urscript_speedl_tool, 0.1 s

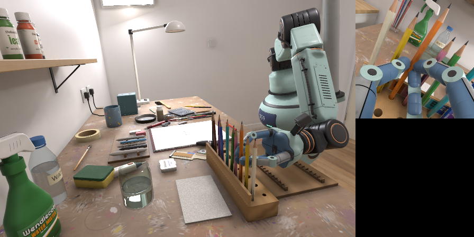R 125 222 388, -94 -1 -33, -33 2 94, 4, tips 0 -15 149, 7 3 146, -6 3 146. Base. Camera 328, -2 30 95, 100 7 0

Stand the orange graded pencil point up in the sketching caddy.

speedl(in_tool([-0.023, 0.000, -0.001, 0.00, 0.00, 0.00]), a=5)
rq_move(255)
set_thumb([0.000, 0.000, 0.000])
set_index([0.000, 0.000, 0.000])
set_middle([0.000, 0.000, 0.000])
set_base([0.000, 0.000, 0.00])
